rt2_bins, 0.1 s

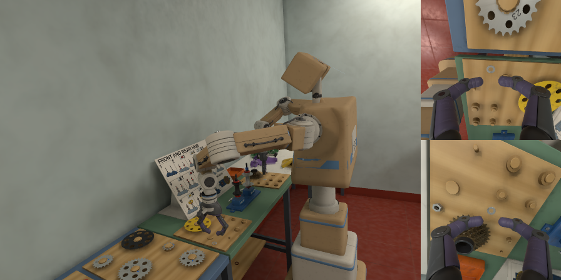R 398 -296 848, 0 0 -100, -29 96 0, 25, tips 0 -21 130, 0 20 130. L 343 413 848, 1 0 -100, 100 7 1, 25, tips 0 21 130, 0 -21 131. Base. Camera -199 1174 1426, 54 -81 -20, -84 -53 -11

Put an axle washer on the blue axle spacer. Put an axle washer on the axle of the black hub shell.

0 128 128 126 128 128 128 205 128 128 128 128 128 128 128 128 126 128 128 128 205 128 128 128 128 128 128 128 128 128
